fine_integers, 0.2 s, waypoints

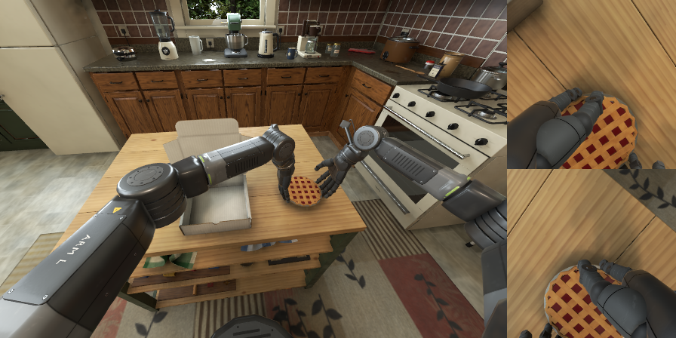R 529 -274 98, 7 87 -48, 12 -49 -86, 36, tips 63 92 85, 33 137 104, 6 148 108, -22 141 102, -46 113 93. L 529 -248 98, 7 -87 -48, -12 -49 87, 38, tips 61 -93 84, 33 -140 100, 6 -150 106, -22 -140 102, -48 -118 90. Base. Camera 115 -15 554, 72 -10 -69, -13 -99 1
52900,-27385,9776,-20755,-858,-1510,3609,6325,9169,8463,3291,13731,10364,573,14825,10786,-2245,14136,10156,-4629,11276,9333,52911,-24805,9751,20740,-845,1425,3776,6141,-9259,8413,3345,-14041,10025,558,-15030,10559,-2176,-14049,10214,-4796,-11766,8968,0,0,0

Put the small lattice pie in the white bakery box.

52858,-26942,9900,-20591,-905,-1473,1973,6056,9308,8405,3335,13674,10405,567,14409,11178,-2288,14442,9754,-4628,11275,9434,52802,-25178,9891,20587,-888,1420,3411,6012,-9331,8343,3333,-13900,10210,557,-14597,10969,-2122,-13885,10380,-4797,-11867,8768,-1,0,2
